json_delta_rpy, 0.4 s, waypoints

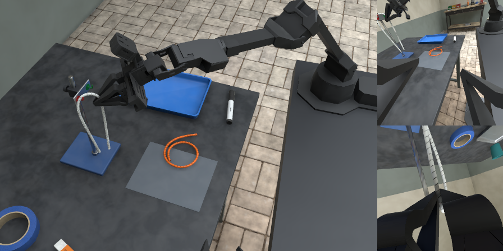R 621 -7 1087, 78 47 -40, -50 86 4, 3. L 285 219 1014, 36 -89 -28, -88 -22 -42, 66. Camera 281 474 1657, 17 -62 -76, -96 -27 1

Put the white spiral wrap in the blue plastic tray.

{"right": {"position": {"x": -23.8, "y": 4.7, "z": 46.2}, "rotation": {"roll": -0.5, "pitch": 0.7, "yaw": 0.4}, "grip": 0.00}, "left": {"position": {"x": -0.2, "y": 0.1, "z": -0.2}}}
